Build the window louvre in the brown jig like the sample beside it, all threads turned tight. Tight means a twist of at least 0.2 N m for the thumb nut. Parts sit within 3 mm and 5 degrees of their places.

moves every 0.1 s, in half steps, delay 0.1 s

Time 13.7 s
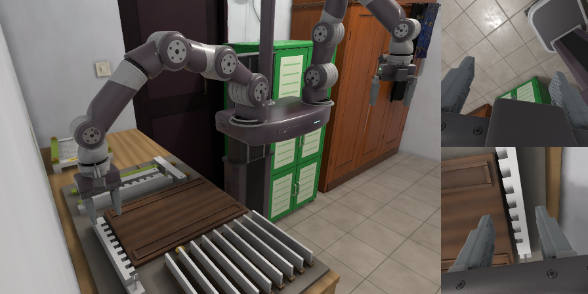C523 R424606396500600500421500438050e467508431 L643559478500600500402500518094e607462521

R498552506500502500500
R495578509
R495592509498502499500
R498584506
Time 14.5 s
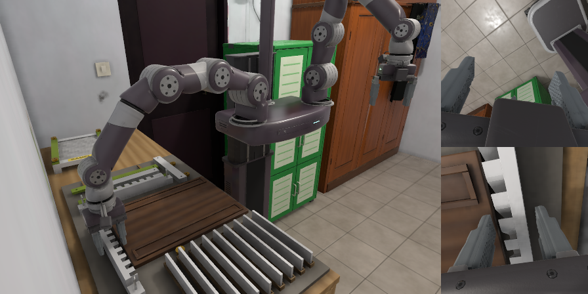C523 R423634397502600500421501439050e461528428 L643559478500600500402500518094e607462521

hold
R502498501
hold
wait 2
R502498501500500500460
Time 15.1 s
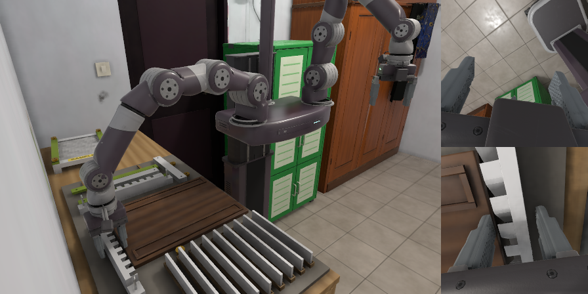C523 R423635397501600500421501439050e461529428 L643559478500600500402500518094e607462521

R502498501500500500460
R502498501500500500462
hold
R502484501
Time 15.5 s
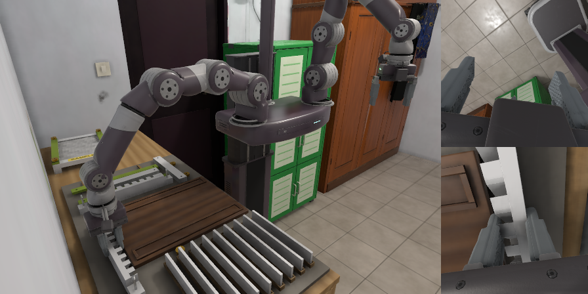C523 R423635397501600500421501439029e461529428 L643559478500600500402500518094e607462521

R500458503
R504436517500510500500
R513430546500528500500
R520430568500542500500
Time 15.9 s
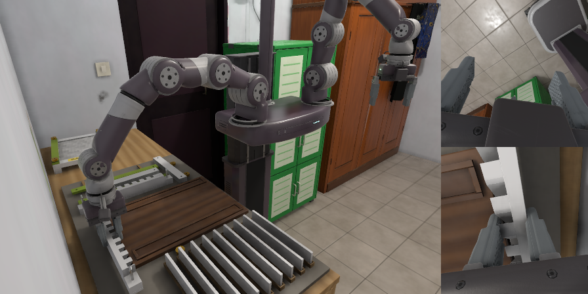C523 R423626400501600500417501444030e462522429 L643559477500600500402500518094e607462521

R524430576500548500500
R523434581501550498500
R523440583501554498500
R525454588501556498500
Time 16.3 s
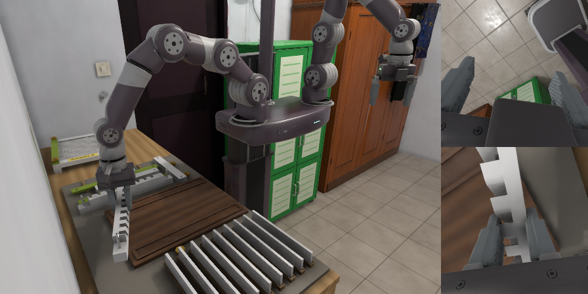C523 R429610419501600499401500484030e467500442 L643559478500600500402500518094e607462521

R526470592501558498500
R528484593501560498500
R528494593501560498500
R526500595501558498500
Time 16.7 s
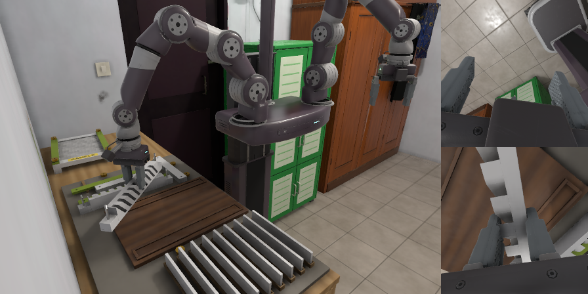C523 R434607436501600499403501523030e469493451 L643559478500600500402500518094e607462521

R528506593501558498500
R528508593503560500500
R526510592503560500500
R524510582501552498500
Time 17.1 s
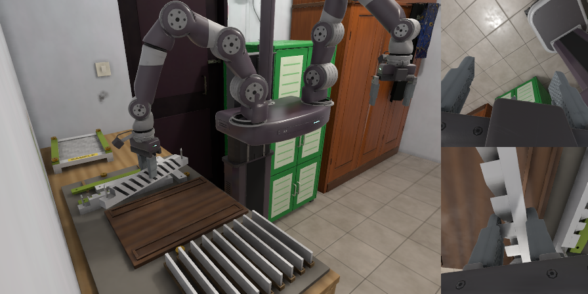C523 R440609459500600499427501568030e469489465 L643559478500600500402500518094e607462521

R521506564500540500500
R514504542502526501500
R506500518
R503498503501502498500
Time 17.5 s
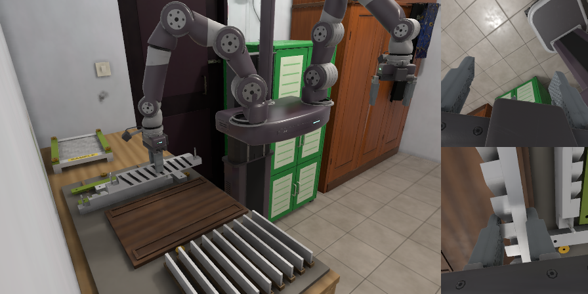C523 R442610468500600499442501581030e469489471 L643559478500600500402500518094e607462521

hold
hold
R503520503e479514500 Le502500501
R504546501
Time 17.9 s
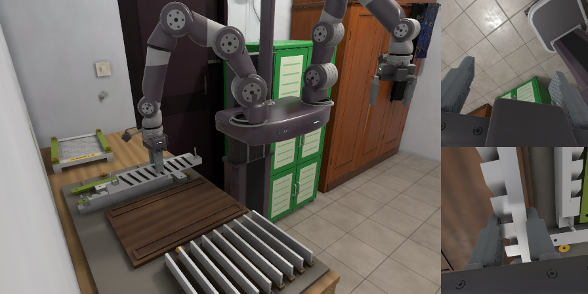C523 R442612468501600499442501581030e467490471 L643559478500600500402500518094e607462521

R503566500
R503572500
R503560500
R506542500
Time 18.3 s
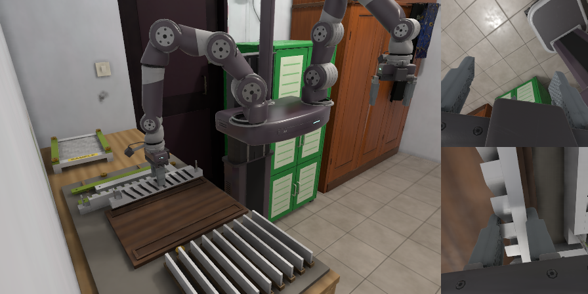C523 R442627468501600499442501582030e459502470 L643559478500600500402500518094e607462521

R504526501
R504514501
hold
hold
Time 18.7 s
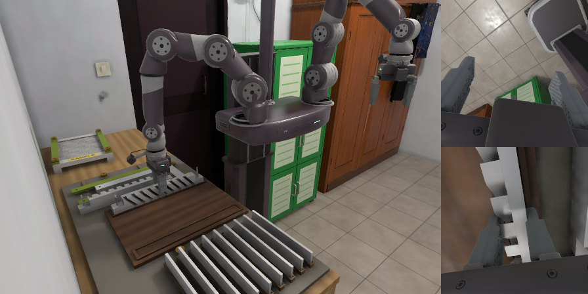C523 R443631468501600500442501582030e457506470 L643559478500600500402500518094e607462521

hold
hold
R503500500500500500510
hold
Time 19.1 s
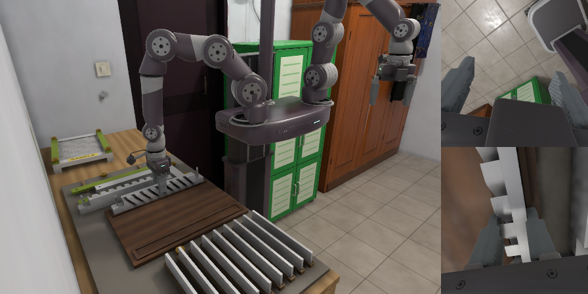C523 R443631468501600500442501581035e457506470 L643559478500600500402500518094e607462521

hold
hold
R500496500
R502482501
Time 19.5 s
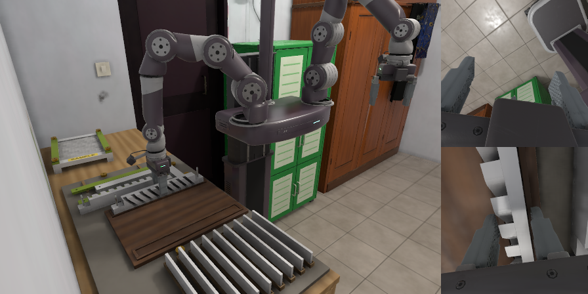C523 R443632468501600500442501581040e457506470 L643559478500600500402500518094e607462521

R502468501
R503456500
R503452497500494500500
R502462486500464500500
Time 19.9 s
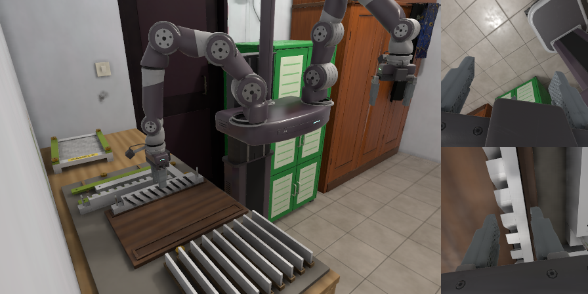C523 R443623468501600499440501580040e461499470 L643559478500600500402500518094e607462521

R500476473500430500500
R499482465500410500500
R500482463500404500510
R500480463500404500500
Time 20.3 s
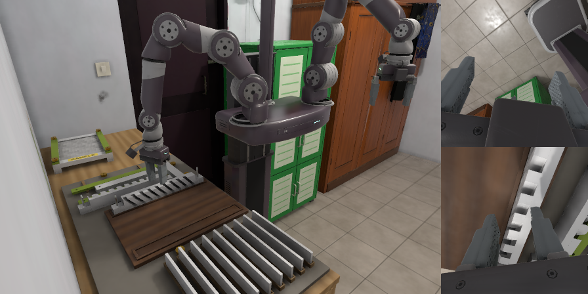C523 R442619461501600500405501530050e464495465 L643559478500600500402500518094e607462521

R500480463500404500500
R500482463498404499500
R499482465498404499500
R499480465500404500500
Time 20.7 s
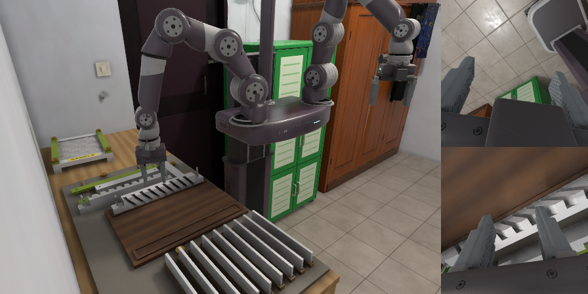C523 R442615453501600500410501457050e467493460 L643559478500600500402500518094e607462521

R500480463499404502500
R500480463499404502500
R500480463500404500500
R500482463500404500500
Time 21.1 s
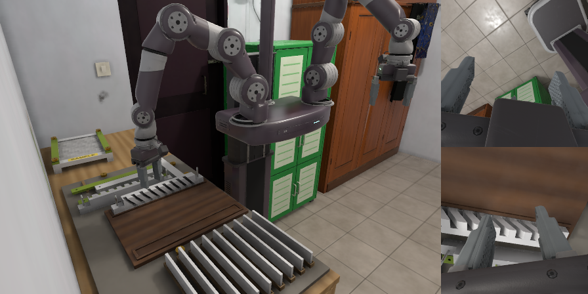C523 R442611446500600500454500411050e469491456 L643559478500600500402500518094e607462521

R499482465498404499500
R499480465498404499500
R500482466500408500500
R501484472500426500500
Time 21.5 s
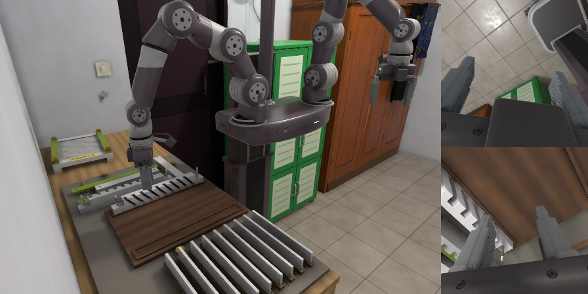C523 R441607436501600500534500406050e472490451 L643559478500600500402500518094e607462521

R501488480500446500500
R501494490499470502500
hold
hold
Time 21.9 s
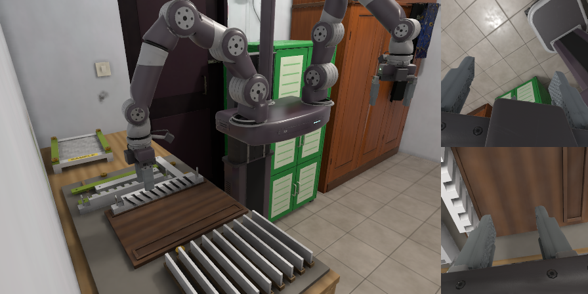C523 R441606433501600500557500418050e473489450 L643559478500600500402500518094e607462521

hold
hold
B497500500
B487500500
B474499501
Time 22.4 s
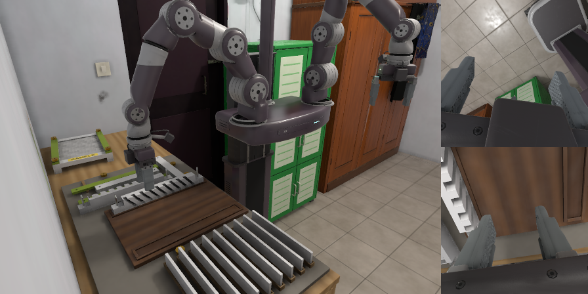C523 R441606434500600500557500418050e473489451 L643559478500600500402500518094e606462522

B461498501
B451498501
R495498509 B445498501
B442498502
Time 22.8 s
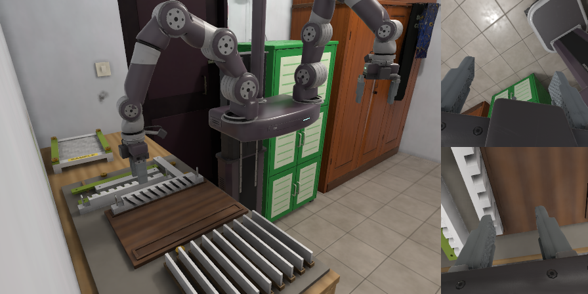C523 R429606449501600500557500418050e459489468 L631559494500600500402500518094e593462540

B442498502
B446499501
B453499501
B463499501
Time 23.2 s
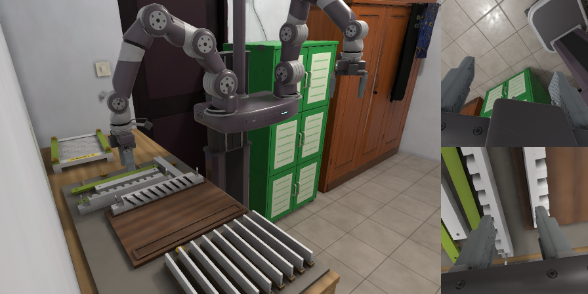C523 R416606466501600500557499418050e449489483 L618559512500600500401500517094e582462555

B475499500
B488499500
hold
hold
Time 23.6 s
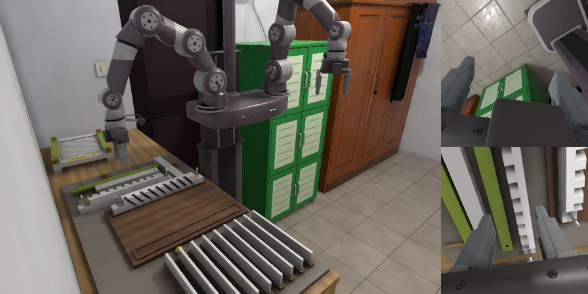C523 R409605476501600499557499418050e442489492 L610559522500600500401500517094e575462564

hold
hold
hold
hold
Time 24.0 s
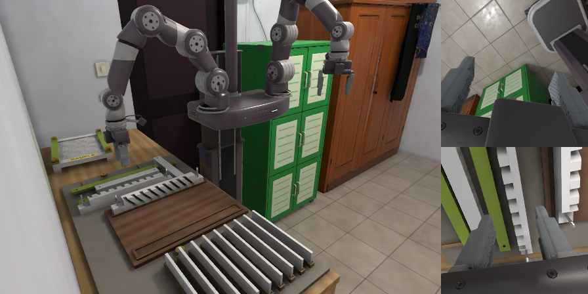C523 R410605475500600500557500418050e442489492 L612559521500600500401500517094e575462564

hold
hold
R504524498
R504554501
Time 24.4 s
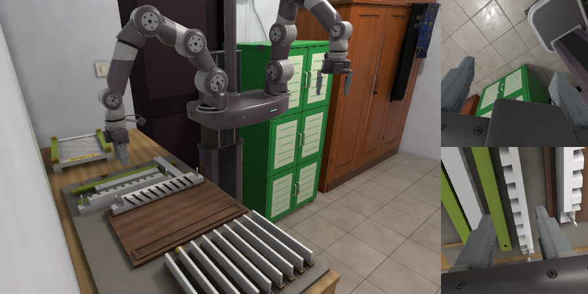C523 R410606475501600500557499418050e442489492 L611559521500600500401500517094e575462564

R504580501
R504594498500498500500
R504586498
R503568500
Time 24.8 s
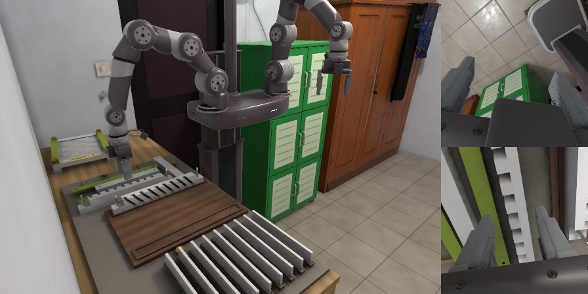C523 R410622475501600500558499418050e434501488 L611559521500600500401500517094e575462564

R502550501
R503536503
R502518501
hold
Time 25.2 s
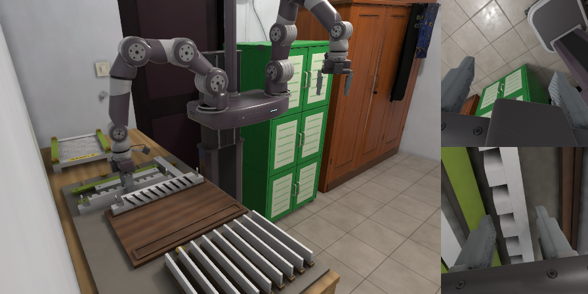C523 R410634475501600500558500419050e430512485 L611559521500600500401500517094e575462564

R503498500
hold
R502498501
hold
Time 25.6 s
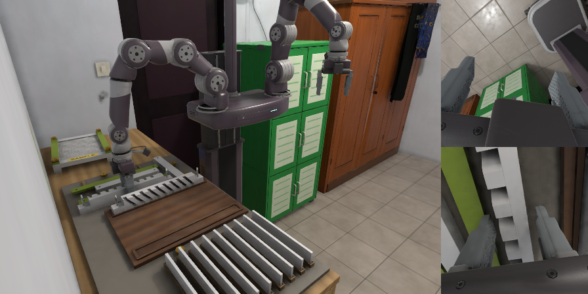C523 R410635475501600500558500419050e430512485 L611559521500600500401500517094e575462564

R502498501500500500460
R502498501500500500460
R502498501500500500471
hold
R502484501
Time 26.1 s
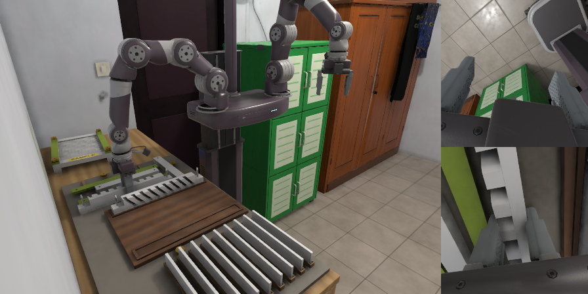C523 R410635475501600500558500419030e430512485 L611559521500600500401500517094e575462564

R503458500
R514438491
R534430474
R551430460
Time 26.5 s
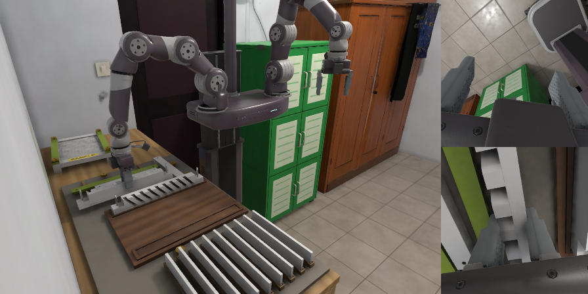C523 R412626473501600500558500418030e436502485 L611559521500600500401500517094e575462564

R559430453
R560430452
R560432452
R566440449
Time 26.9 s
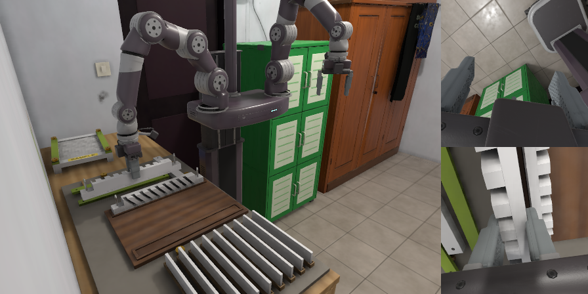C523 R425611463500600501558500418030e449490482 L611559521500600500401500517094e575462564

R571452445
R575466441
R581480438
R582494436
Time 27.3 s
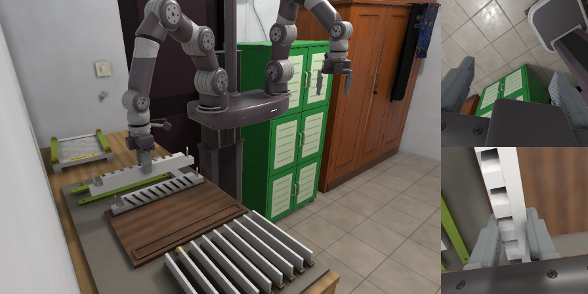C523 R438603452500600501558501418030e459485478 L611559521500600500401500517094e575462564

R579502436
R579510436
R579516436
R578520438
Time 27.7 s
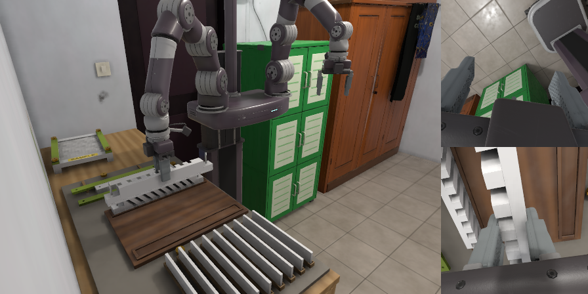C523 R457604437500600501558501418030e472488467 L611559521500600500401500517094e575462564

R577524439
R570524447
R554518459
R532510475
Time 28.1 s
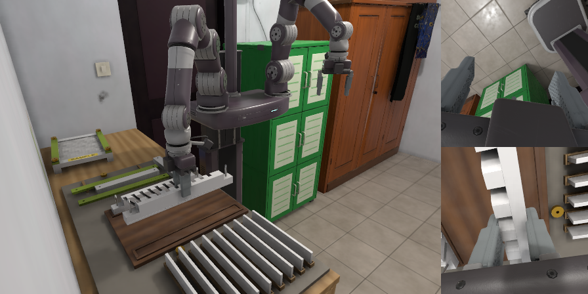C523 R472609424500600501558501418030e480494459 L611559521500600500401500517094e575462564

R514502491
R504498501500500500500
R500496503
hold
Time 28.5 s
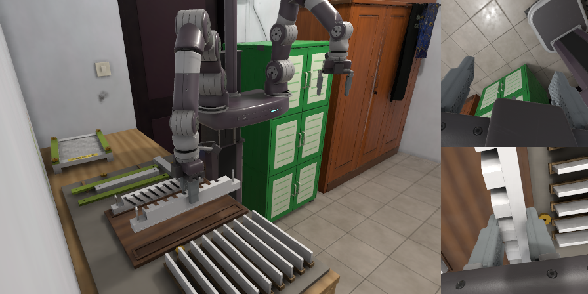C523 R475611422500600501558501419030e481495458 L611559521500600500401500517094e575462564

R500508503
R500532503
R499554504
R499570504
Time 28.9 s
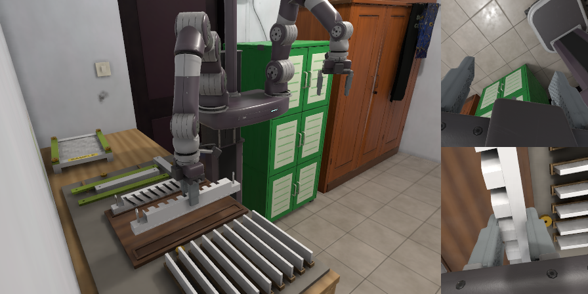C523 R475616422500600502558501419030e481500455 L611559521500600500401500517094e575462564

R499566502
R500552503
R500534503
R500518506
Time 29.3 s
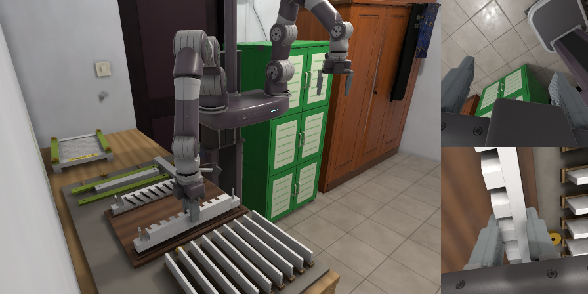C523 R475630422500600502558501419030e480510450 L611559521500600500401500517094e575462564

R500508503
R500502503
hold
hold
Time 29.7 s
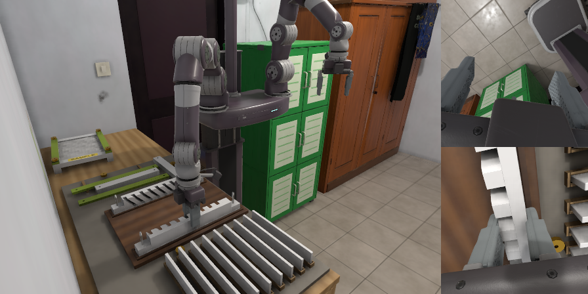C523 R475632422500600502558501419030e480511449 L611559521500600500401500517094e575462564

hold
R500500503499500502510
hold
hold
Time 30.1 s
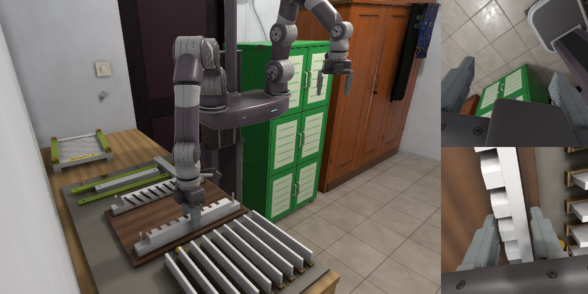C523 R475632422500600501558501418040e480511449 L611559521500600500401500517094e575462564

hold
R500488503
R500474503
R500460503
